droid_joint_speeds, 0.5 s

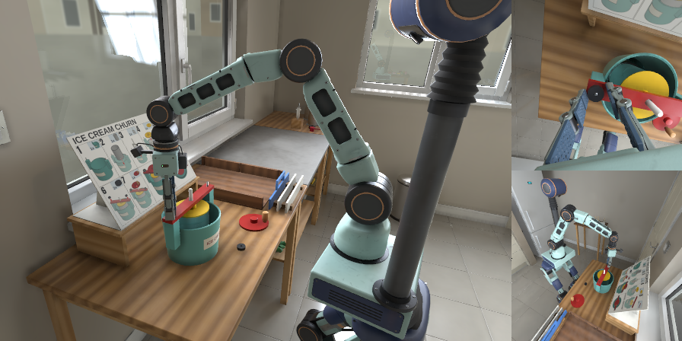R joints -9 29 17 90 -9 62 168, 521 183 216, 0 0 -100, 63 -78 0, 37. Torso joints 313. Base. Camera -73 742 687, 46 -79 -40, -86 -51 4

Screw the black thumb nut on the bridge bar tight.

[0.14, 0.02, 0.19, 0.00, -0.10, 0.01, -0.59, 0.71, -0.002, 0.000, 0.000, 0.000]
